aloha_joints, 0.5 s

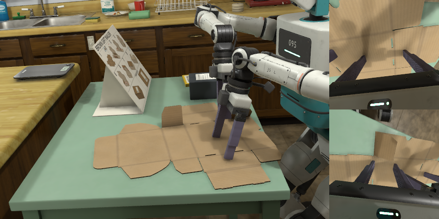R joints 105 20 -94 107 -80 73 -88, 400 30 39, 9 24 -97, 8 97 24, 63. L joints 93 50 -84 117 81 -89 62, 465 190 17, 28 -2 -96, 9 100 0, 128. Torso joints 196. Base. Camera 802 1156 557, -16 -91 -38, -97 21 -8
[1.617, 0.871, -1.473, 2.050, 1.412, -1.545, 1.089, 1.00, 1.837, 0.347, -1.637, 1.864, -1.400, 1.281, -1.539, 0.49, 0.196, 0.000, 0.000, 0.000]

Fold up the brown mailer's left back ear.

[1.653, 0.823, -1.441, 1.694, 1.553, -1.650, 0.783, 0.46, 1.882, 0.237, -1.751, 1.674, -1.533, 1.403, -1.634, 1.00, 0.196, 0.000, 0.000, 0.000]
